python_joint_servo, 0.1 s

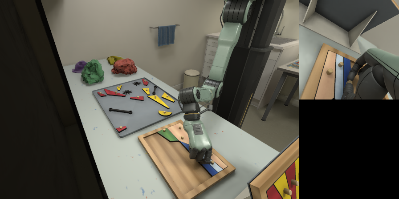R joints -20 15 99 28 -82 -43, 563 294 19, 6 6 -100, 39 92 8, 0, tips 23 42 128, 26 67 130, 8 54 75, -13 51 67. Torso joints 606. Base. Camera 940 547 566, -44 -73 -53, -85 52 -2
arm.servo_j([-0.352, 0.254, 1.729, 0.486, -1.438, -0.758])
arm.gripper.move(0.000)
arm.move_thumb(0.023, 0.042, 0.128)
arm.move_index(0.026, 0.067, 0.130)
arm.move_middle(0.008, 0.054, 0.075)
arm.move_ring(-0.013, 0.051, 0.067)
torso.move(0.606)
base.move(0.000, 0.000, 0.000)

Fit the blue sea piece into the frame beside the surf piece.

arm.servo_j([-0.352, 0.255, 1.732, 0.485, -1.442, -0.755])
arm.move_thumb(0.023, 0.043, 0.127)
arm.move_index(0.026, 0.065, 0.129)
arm.move_middle(0.008, 0.053, 0.076)
